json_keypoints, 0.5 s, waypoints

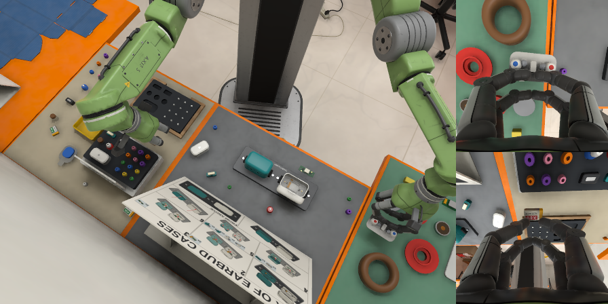R 447 -312 109, -28 14 -95, -43 -90 -1, 13, tips 18 -10 146, 18 19 147, -18 5 145, -18 -5 145. L 604 318 64, 28 -13 -95, -42 -91 0, 4, tips 18 11 131, 18 -9 131, -18 -6 130, -18 6 130. Base. Camera 760 -78 853, -35 -4 -94, -12 99 0
{"right": {"points": [479.9, -329.0, 223.4, 453.8, -296.8, 109.6, 439.5, -326.9, 109.2], "thumb": [18.3, -10.4, 146.5], "index": [18.4, 19.0, 146.7], "middle": [-18.4, 4.9, 145.0], "ring": [-18.4, -5.0, 144.9]}, "left": {"points": [570.6, 334.0, 178.4, 599.0, 307.1, 64.3, 609.2, 328.8, 64.2], "thumb": [17.7, 10.6, 131.2], "index": [18.4, -9.4, 131.4], "middle": [-18.4, -6.1, 129.6], "ring": [-18.4, 6.2, 129.5]}, "base": [0.0, 0.0, 0.000]}

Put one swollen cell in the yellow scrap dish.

{"right": {"points": [450.2, -523.1, 220.2, 419.1, -496.9, 106.9, 410.4, -514.9, 106.8], "thumb": [18.4, 10.5, 135.5], "index": [18.4, -12.1, 130.7], "middle": [-18.4, -20.9, 129.1], "ring": [-18.4, 20.7, 129.0]}, "left": {"points": [570.8, 333.5, 178.5, 600.0, 308.4, 64.4, 608.5, 326.6, 64.3], "thumb": [17.9, 6.9, 129.2], "index": [19.4, -3.2, 128.1], "middle": [-18.4, -2.8, 127.6], "ring": [-18.4, 2.9, 127.6]}, "base": [0.1, 0.0, 0.000]}
